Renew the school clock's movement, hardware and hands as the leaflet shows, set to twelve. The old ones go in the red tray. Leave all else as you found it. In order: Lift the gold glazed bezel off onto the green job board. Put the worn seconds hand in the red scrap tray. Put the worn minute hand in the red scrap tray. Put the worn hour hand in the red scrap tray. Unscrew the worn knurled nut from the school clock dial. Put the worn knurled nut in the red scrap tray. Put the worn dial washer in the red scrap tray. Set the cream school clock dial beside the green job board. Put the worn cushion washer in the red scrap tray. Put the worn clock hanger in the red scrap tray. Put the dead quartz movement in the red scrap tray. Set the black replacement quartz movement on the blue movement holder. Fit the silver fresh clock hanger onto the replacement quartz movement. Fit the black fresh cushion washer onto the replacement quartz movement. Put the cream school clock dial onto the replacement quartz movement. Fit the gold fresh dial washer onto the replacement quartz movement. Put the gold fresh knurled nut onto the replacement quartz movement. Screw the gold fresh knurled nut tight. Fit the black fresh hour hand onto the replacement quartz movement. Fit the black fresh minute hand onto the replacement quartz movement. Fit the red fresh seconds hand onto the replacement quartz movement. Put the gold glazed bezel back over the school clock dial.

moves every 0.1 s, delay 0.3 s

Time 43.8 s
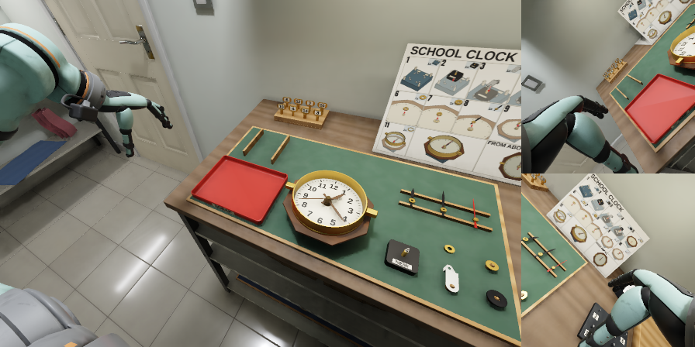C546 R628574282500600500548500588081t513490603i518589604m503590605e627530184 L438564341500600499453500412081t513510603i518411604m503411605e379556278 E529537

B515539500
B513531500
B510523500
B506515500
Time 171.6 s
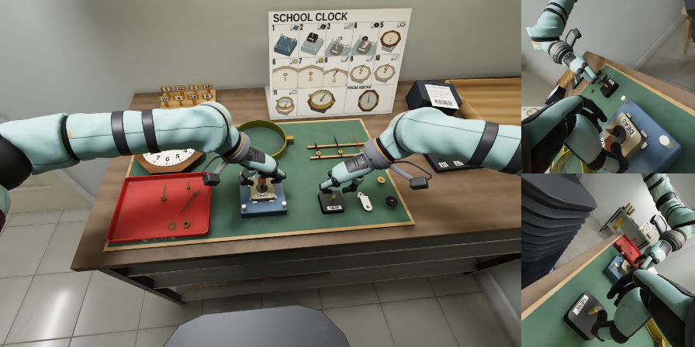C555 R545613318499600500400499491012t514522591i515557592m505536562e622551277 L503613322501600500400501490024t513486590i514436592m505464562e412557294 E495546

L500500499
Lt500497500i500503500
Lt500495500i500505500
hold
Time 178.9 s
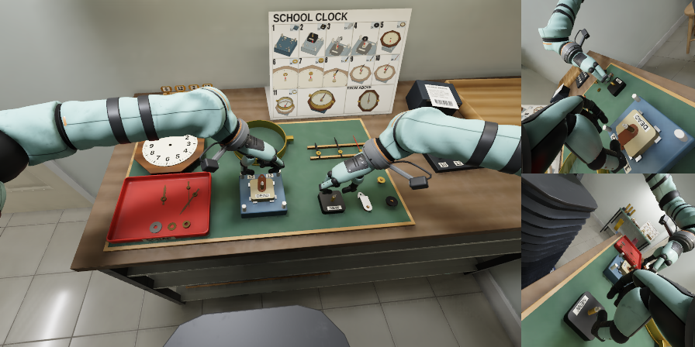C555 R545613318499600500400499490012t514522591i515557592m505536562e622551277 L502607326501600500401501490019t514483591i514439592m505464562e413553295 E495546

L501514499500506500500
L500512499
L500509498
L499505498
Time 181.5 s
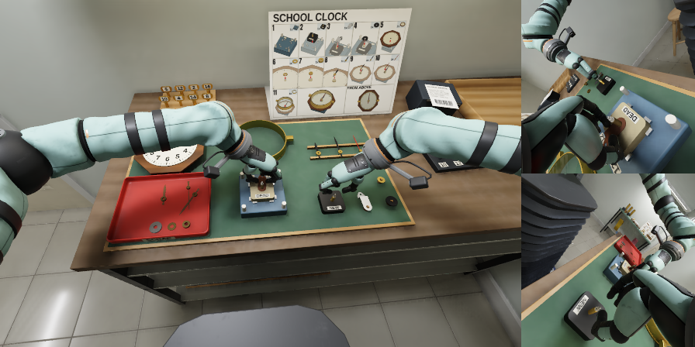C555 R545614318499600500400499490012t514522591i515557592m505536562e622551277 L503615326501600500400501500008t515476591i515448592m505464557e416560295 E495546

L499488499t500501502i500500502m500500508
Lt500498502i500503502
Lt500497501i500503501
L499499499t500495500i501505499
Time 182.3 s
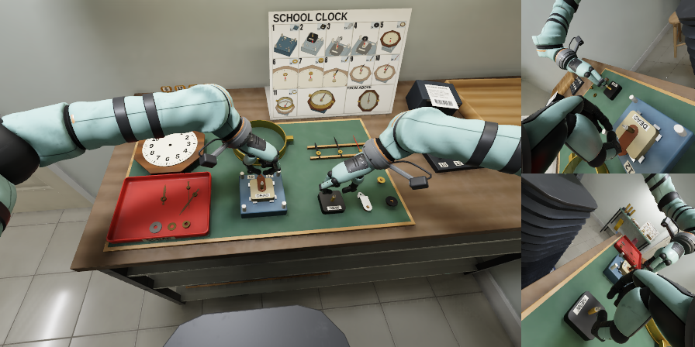C555 R545613318499600500400499490012t514522591i515557592m505536562e622551277 L503607326501600500400501500000t515469590i516455592m505464562e415555295 E495546

Lt500498498i500503498m500500499
Lt500498498i501504498m500500498
Lm500500497
Lm500500497
hold
Lm500500498
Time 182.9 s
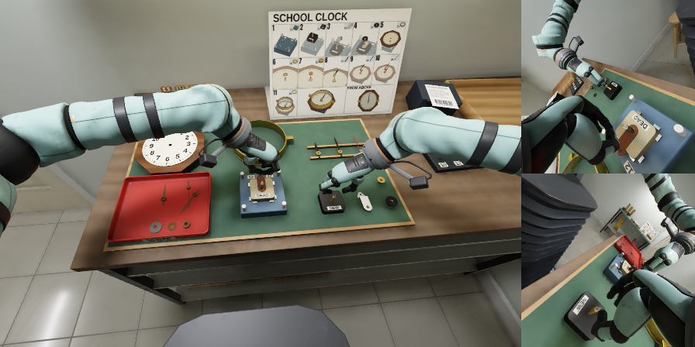C555 R545613318499600500400499490012t514522591i515557592m505536562e622551277 L503607326501600500400501500000t514466590i516457592m505464561e415555295 E495546

Lt500499499i500501499
Lt500505501i499494500m500500501
Lt500512500i498485500m500501503
Lt500514501i498482500m500500504
Lt499512501i498487500m500500502
Lm500499502
Lt500503499
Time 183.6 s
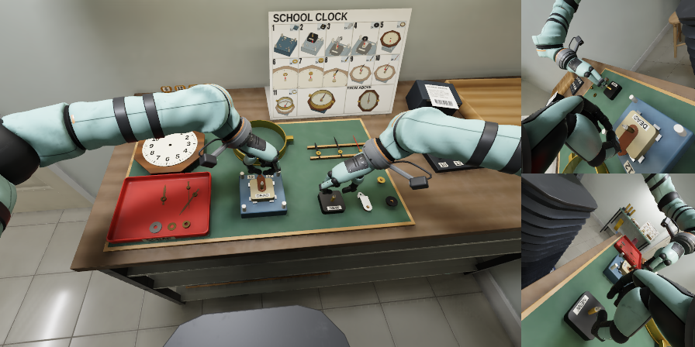C555 R545613318499600500400499490012t514522591i515557592m505536562e622551277 L503607326501600500400501500000t514471591i516452591m505464559e415555295 E495546

Lt500501499
L499501499500499499500
L499508499500496499500
L499513499500494500500
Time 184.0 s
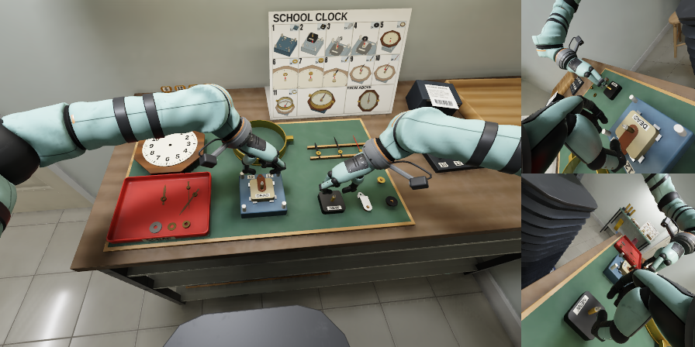C555 R545613318499600500400499490012t514522591i515557592m505536562e622551277 L503607326501600500400501500019t514482591i514439592m505463562e415555295 E495546

L499515499500493500500
L498514499500495500500
L499511499
L499508499501499500500
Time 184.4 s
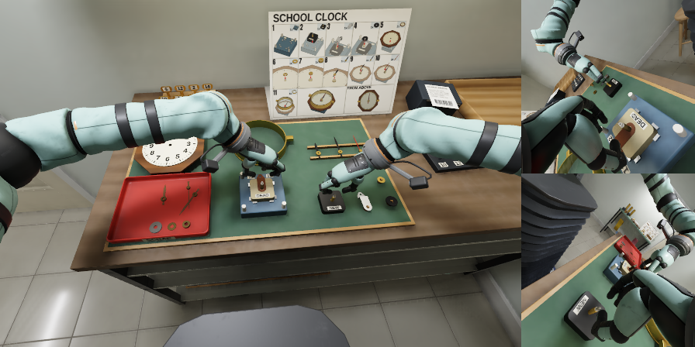C555 R545613318499600500400499490012t514522591i515557592m505536562e622551277 L503611327501600500400501495019t514482590i514439592m505463563e414557295 E495546

hold
hold
hold
Lt501495500i501504500
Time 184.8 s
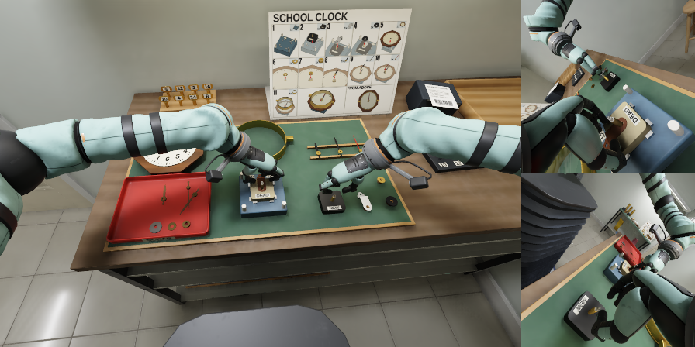C555 R545613318499600500400499490012t514522591i515557592m505536562e622551277 L503617327501600500400501490019t514482590i514439591m505463563e414560294 E495546

hold
Li500504500
L499500498i500504501
Li500504501
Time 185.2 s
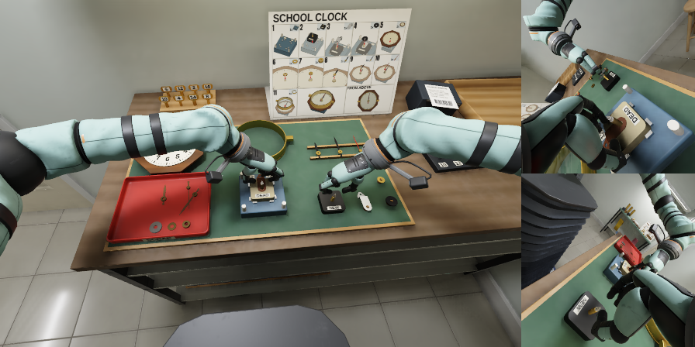C555 R545614318499600500400499490012t514522591i515557592m505536562e622551277 L503617327501600500401501490016t514481590i514441591m505463563e414560294 E495546

Lt500498501i500504501
Lt500497500i500504500
Lt500497500i500504500
Lt500497500i500504501
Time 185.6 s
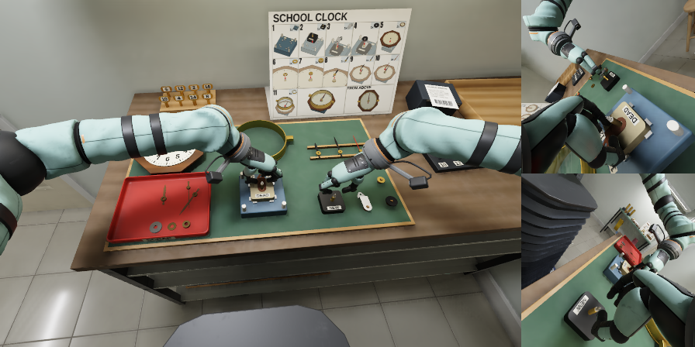C555 R545614318499600500400499490012t514522591i515557592m505536562e622551277 L503617327501600500401501490011t515477590i515445591m505463563e414560294 E495546

Lt500500499i500501500
Lt500498498i501503498m500500498
Lt500496498i501504498m500500497
hold
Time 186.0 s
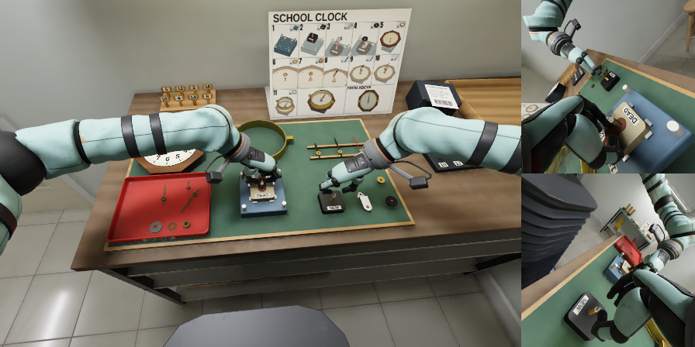C555 R545614318499600500400499490012t514522591i515557592m505536562e622551278 L503616327501600500401501490008t514476591i515448592m505463563e414560295 E495546

Lm500500497
L499499499
L499495499m500500497
L499490499
L499485499
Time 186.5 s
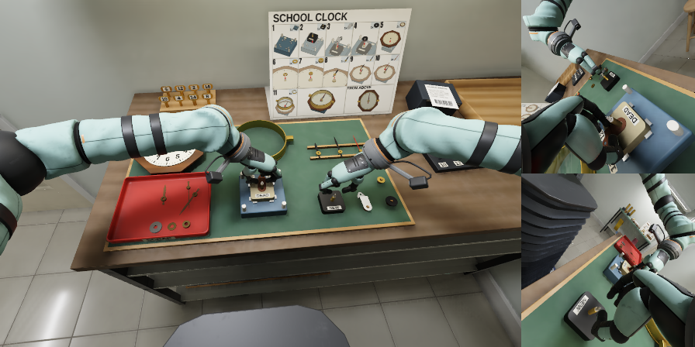C555 R545613318499600500400499490012t514522591i515557592m505536562e622551277 L503617327501600500401501490008t515476590i515447591m505463559e414560294 E495546

L499482499t501495498i501505498m500500498
L499481499
L499484498t500497499i500503499m500500498
Lt499502502i499499502m500501505
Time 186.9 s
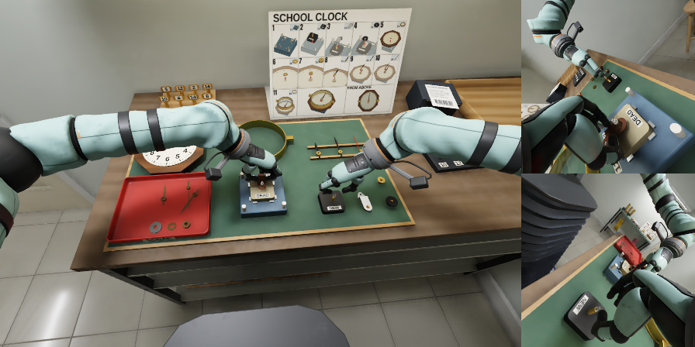C555 R545613318499600500400499490012t514522591i515557592m505536562e622551277 L503614327501600500401501490008t514476590i515448592m505463557e414558294 E495546

L499497499t500499502i500502502m500500507
Lt500497502i500503502m500500507
Lt500495500i500504500
Lt500495500i501504500
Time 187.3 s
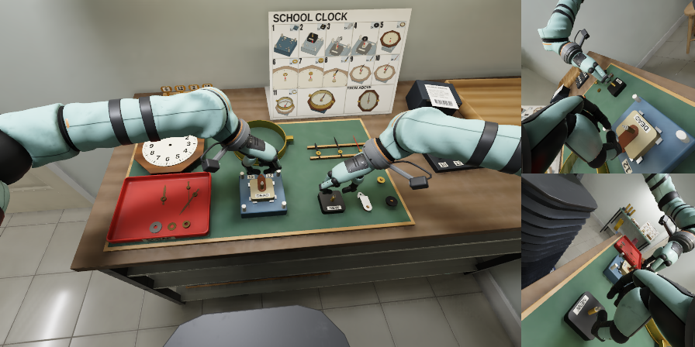C555 R545613318499600500400499490012t514522591i515557592m505536562e622551277 L502607327501600501401501490000t515471589i516453590m505463556e413554295 E495546

Lt500496500
Lt500496500i500502500
Lt500500499i500501499
Lt500498498i500504498m500500499
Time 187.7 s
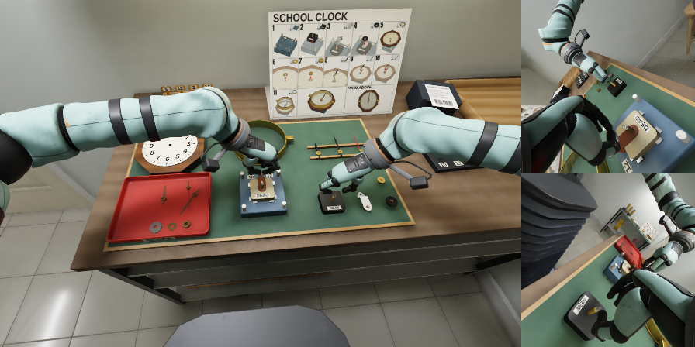C555 R545613318499600500400499490012t514522591i515557592m505536562e622551277 L502607327501600500401501490000t515468591i516456592m505464562e413554295 E495546

Lm500500497
hold
Lm500500497
Lm500500498
hold
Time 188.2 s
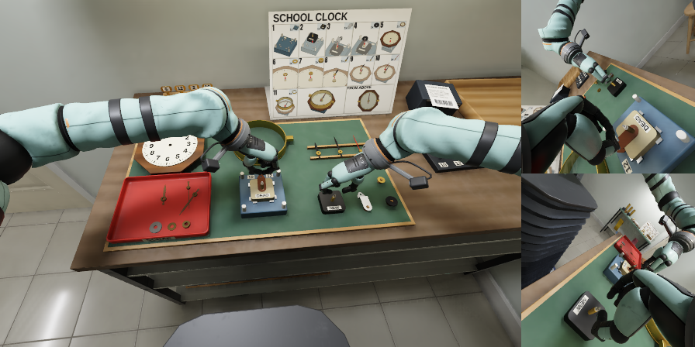C555 R545613318499600500400499490012t514522591i515557592m505536562e622551277 L502607327501600500401501490000t515466590i516457592m505464561e413554295 E495546

Lt500501500i500498499
Lt500509501i499489500m500500502
Lt499514501i498483500
Lt499514500i498484500
Lm500500503
hold
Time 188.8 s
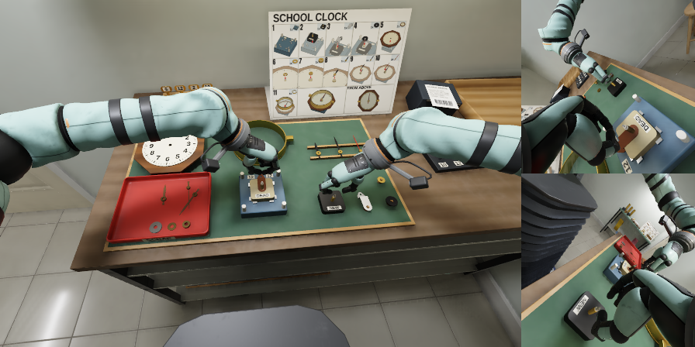C555 R545613318499600500400499490012t514522591i515557592m505536562e622551277 L502607327501600500401501490000t514468590i516455591m506463559e413554295 E495546

hold
L499499499
L499505499500501500500
L499512499500502500500
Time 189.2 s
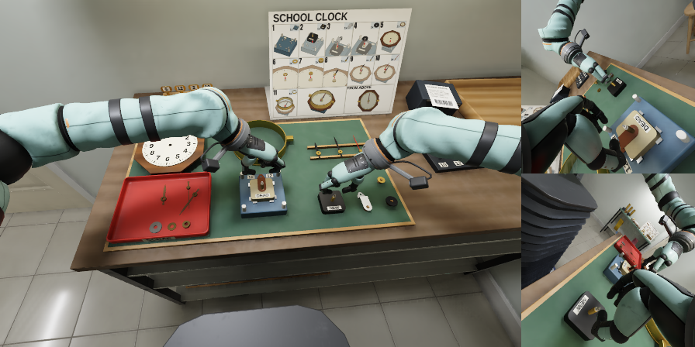C555 R545613318499600500400499490012t514522591i515557592m505536562e622551277 L502607327501600500401501490018t513482590i514439591m506464562e413554295 E495546

L500514499500502500500
L500514499500502500500
L499513499
L499510498
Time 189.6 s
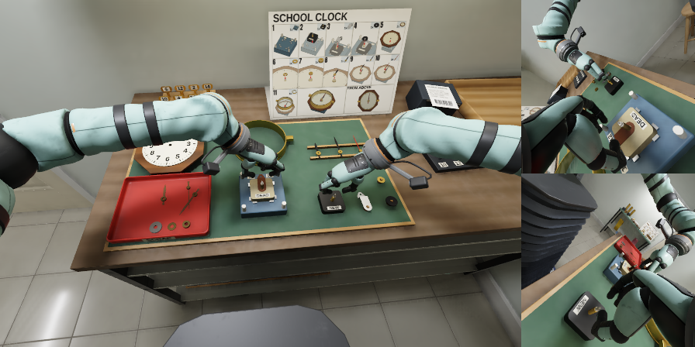C555 R545613318499600500400499490012t514522591i515557592m505536562e622551277 L502611327501600500400501492019t513482590i514439591m506464563e414557295 E495546

L499505498
hold
Lt501498500i500502501
Lt501495500i500504501
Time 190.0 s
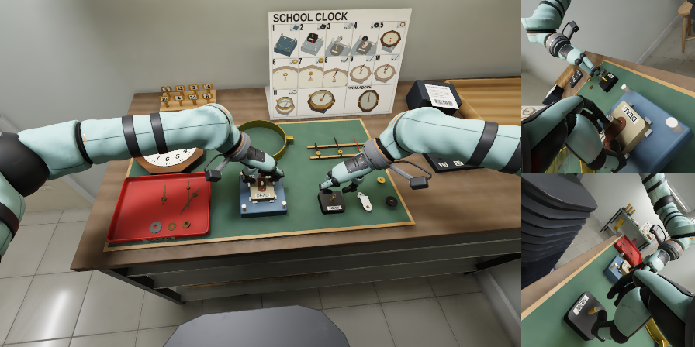C555 R545613318499600500400499490012t514522591i515557592m505536562e622551277 L503617327501600500400501493019t513482590i514439591m506464563e415561294 E495546

hold
Li501504501
Li500504501
Li500504501
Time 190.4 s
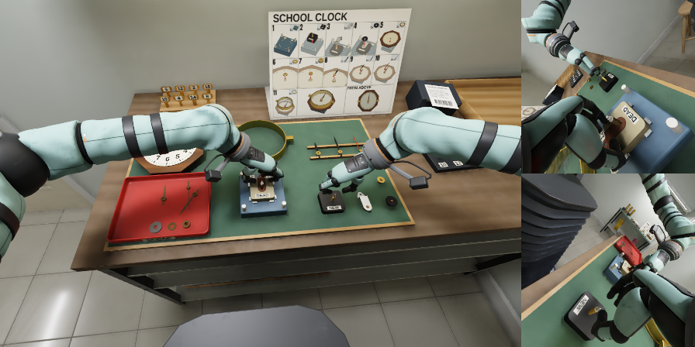C555 R545614318499600500400499490012t514522591i515557592m505536562e622551277 L503617327501600500400501493015t514480590i514441591m506464563e415561294 E495546

Lt500498501i500504501
Lt500497501i500504501
Lt500497500i500504500
Li500502500
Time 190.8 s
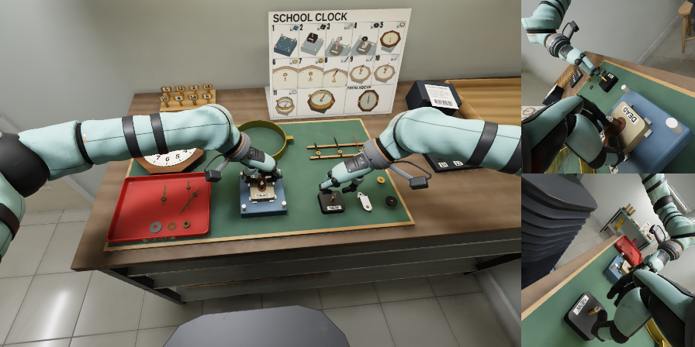C555 R545614318499600500400499490012t514522591i515557592m505536562e622551278 L503617327501600500400501493010t514477590i515446591m506464563e415561294 E495546

Lt500499499m500500499
Lt501497498i501504498m500500497
L499501499
Lt501496498i501505498m500500497
Lt500496499m500500497
L499497499
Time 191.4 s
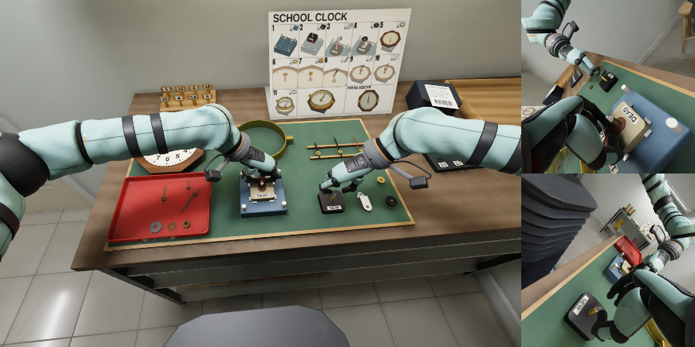C555 R545614318499600500400499490012t514522591i515557592m505536562e622551278 L503617327501600500400501493008t514476590i515447591m506463561e415561294 E495546

L499494499
L500488499m500500497
L499483498
L499481498
L499481499m500500498
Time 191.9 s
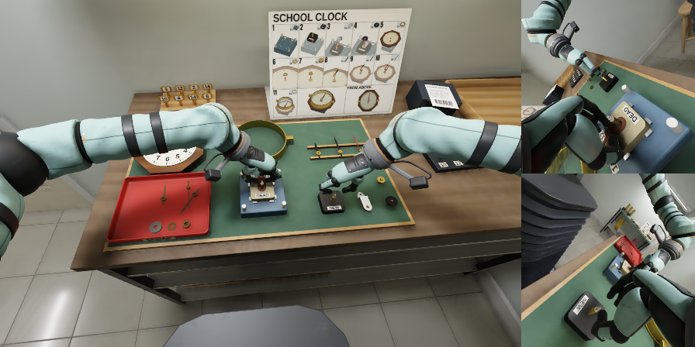C555 R545614318499600500400499490012t514522591i515557592m505536562e622551277 L502616327501600500400501493008t515476591i515448591m506463558e415560294 E495546

L499487499
hold
Lt500495498m500499499
hold
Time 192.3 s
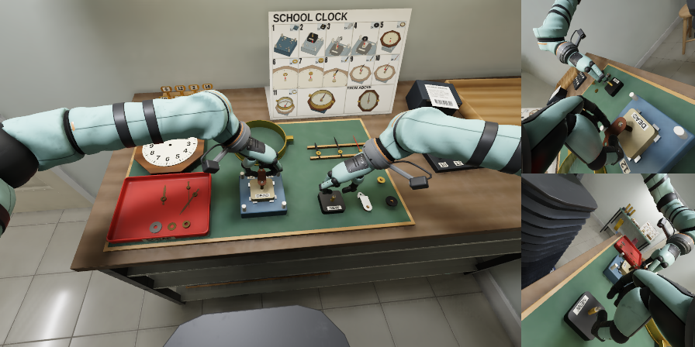C555 R545613318499600500400499490012t514522591i515557592m505536562e622551277 L502609327501600500400501493008t515476591i515448591m506463555e414556295 E495546

hold
L493498498
L484498497501500500500
L473498497503499501500
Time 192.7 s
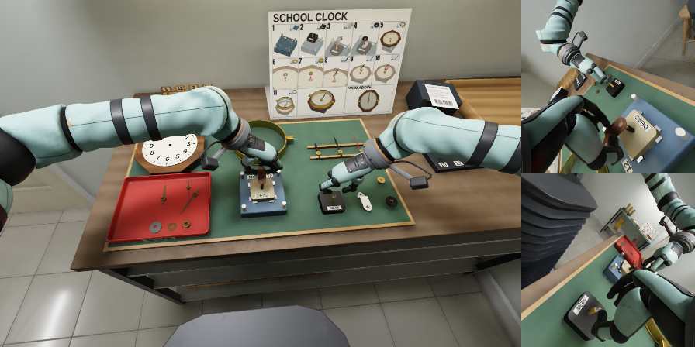C555 R545613318499600500400499490012t514522591i515557592m505536562e622551277 L502608327501600500400501493009t514476591i515448591m506462553e414555295 E495546

L463497496504499501500
L457497495504499501500
L454497495504499501500
L452497495504499501500
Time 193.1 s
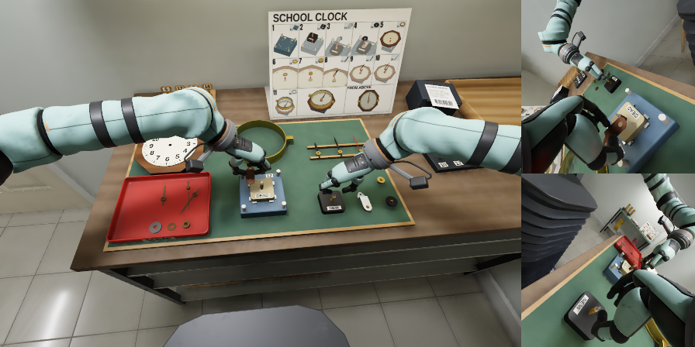C555 R545613318499600500400499490012t514522591i515557592m505536562e622551277 L494607326500600503400500492009t514476591i515448591m506462553e408555292 E495546

L452497495503499501500
L453499495503499501500e472493473
L453501495504500502500e473492471
L453506495504500502500
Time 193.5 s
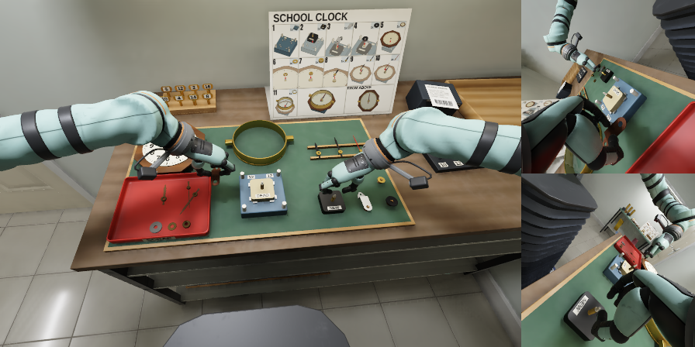C555 R545613318499600500400499490012t514522591i515557592m505536562e622551277 L474606324499599510400500491009t514476591i515448591m506462553e392553282 E495546

L455510495503499501500
L456514496503499501500
L458518496503499501500
L462518496503499501500
